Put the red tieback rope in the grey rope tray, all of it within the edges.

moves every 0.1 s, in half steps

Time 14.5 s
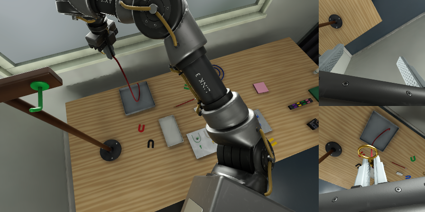C565 R447626362500600499546501589009e500555326 L405574201500600500455500411110e452518158

hold
hold
hold
hold
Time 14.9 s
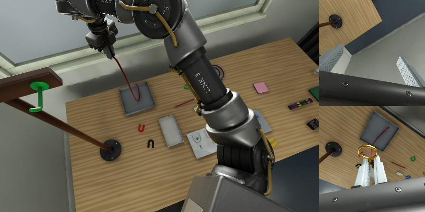C565 R447626362500600499546501589009e500555326 L405574201500600500455500411110e452518158

hold
hold
hold
hold
R499506501
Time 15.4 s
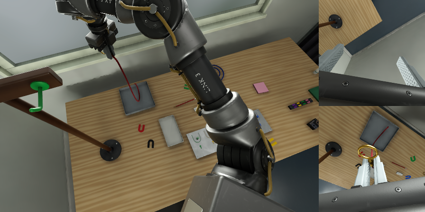C565 R447626362500600499546501589009e500555326 L405574201500600500455500411110e452518158

R496514504501502499500
R493530507501506499500
R489544512501510499500
R489560515500522500500
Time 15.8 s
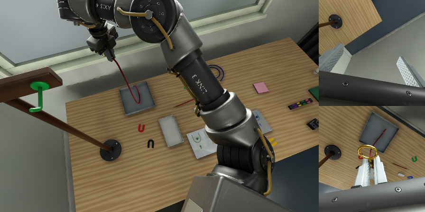C565 R446632363501600500551500586009e498559327 L405574201500600500455500411110e452518158

R489570517500536500500
R492576523501554501500
R494578527501568501500
R500580530501580501500
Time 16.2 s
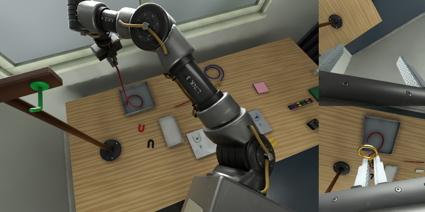C565 R444647368500600500580500561009e495570331 L405574201500600500455500411110e452518157

R503580532500584500500
R508578532500588500500
R512578531500588500500
R518578528501588501500
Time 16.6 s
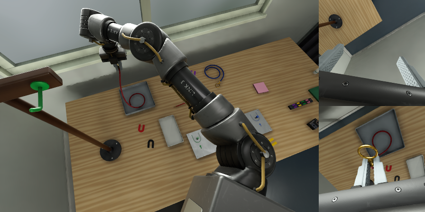C565 R446663374500600499600500505009e492584334 L405574201500600500455500411110e452518157

R522578523503588500500e513556521
R526578522503590500500e519552521
R527578517500588500500e518554519
R530580515499588501500
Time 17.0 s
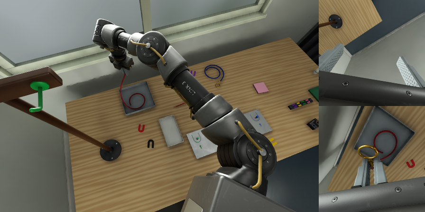C565 R451678378500600500585499448009e495596338 L405574201500600500455500411110e452518158

R530580509499588501500e532550524
R530578506500590503500e542546528
R531578502499590504500e551548528
R531576499497590509500e562552533
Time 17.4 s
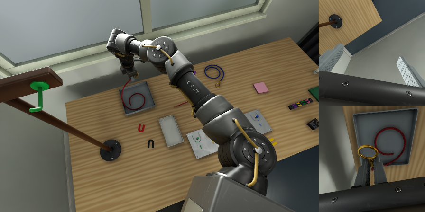C565 R456692379499600500547500412009e502606343 L405574201500600500455500411110e452518157

R530576495496588510500e570552530
R529576492499590513500e578552531 Le501500501
R528576488500590511500
R526572486503588514500
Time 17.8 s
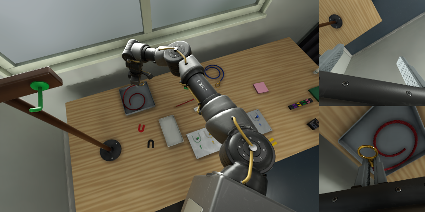C565 R462709378491600502481500402009e516616348 L405574201500600500455500411110e452518158

R523570484503584514500
R522564485506576514500
R519556485506568511500
R515550487506558508500
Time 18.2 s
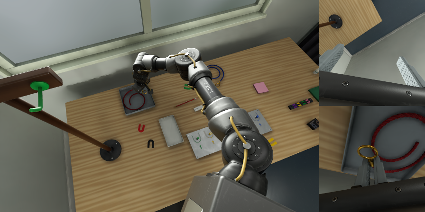C565 R466721375486598512436500423009e528626350 L405574201500600500455500411110e452518157

R512542487506550508500
R508534488506540505500
R507526490504532504500
R504518493503522503500
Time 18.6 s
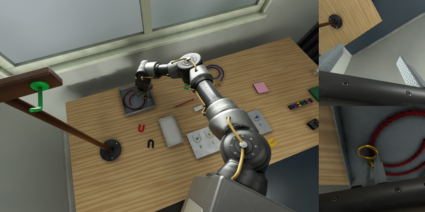C565 R468728373487597519418500443009e530631349 L405574201500600500455500411110e452518157

R504512496501514501500
R501504499
hold
hold
R501500499501500499517
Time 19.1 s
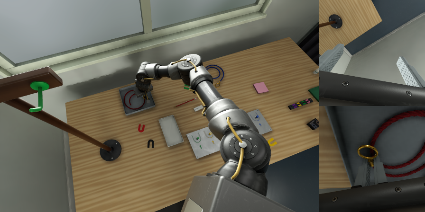C565 R468729373487597520416500446009e531633349 L405574201500600500455500411110e452518157

hold
hold
hold
R500494500
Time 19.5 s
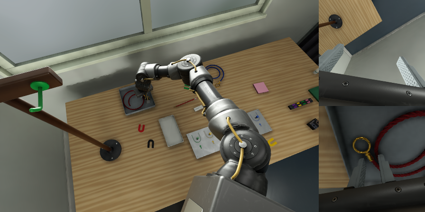C565 R469729373488597521416501447026e530633349 L405574201500600500455500411110e452518157

R500482500497500500500
R499458499493500496504
R501434496484500491500
R501414493475500485516
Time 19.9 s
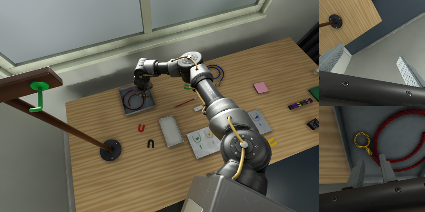C565 R469722372490598516416500446030e530629350 L405574201500600500455500411110e452518157

R505398491470500480500e445436503
R504390490465500479512e432420497
R507392490465500476500e416414485
R504406490468500478505e410420473
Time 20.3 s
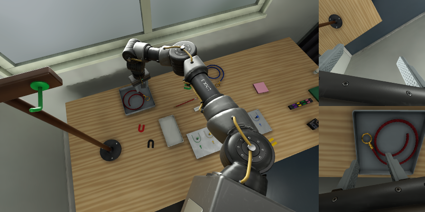C565 R470702371503600494416500446055e518615349 L405574201500600500455500411110e452518157

R503428491477502484500e418434476
R501452496484502491500e443454477 Le500500500
R501476499
hold
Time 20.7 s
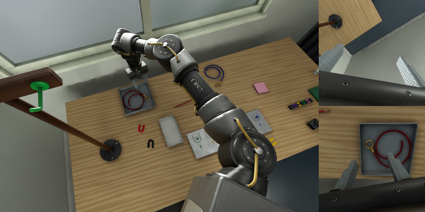C565 R470692369511598482415500447060e507606345 L405574200500600500455500411110e452518157

hold
hold
hold
hold
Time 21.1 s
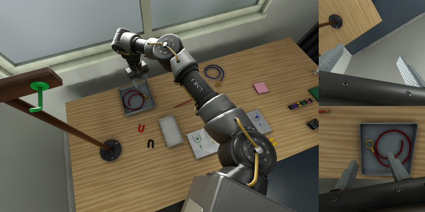C565 R470692370511598482415500447060e507605345 L405574201500600500455500411110e452518157

hold
hold
hold
hold
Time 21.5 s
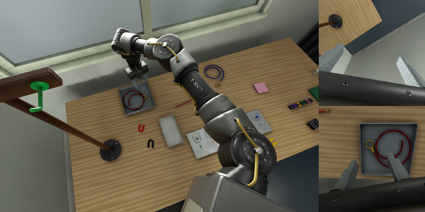C565 R470692370511598482415500447060e507606345 L405574201500600500455500411110e452518157

hold
hold
hold
hold
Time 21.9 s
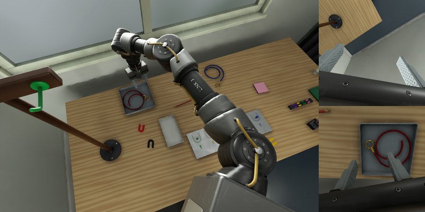C565 R470692369511598482415500447060e507606345 L405574201500600500455500411110e452518157

hold
hold
hold
hold
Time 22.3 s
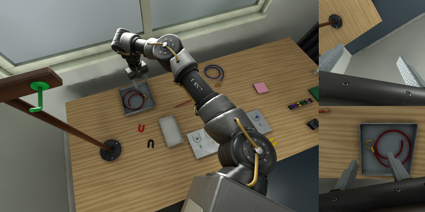C565 R470692370511598482415500447060e507606345 L405574201500600500455500411110e452518157

done
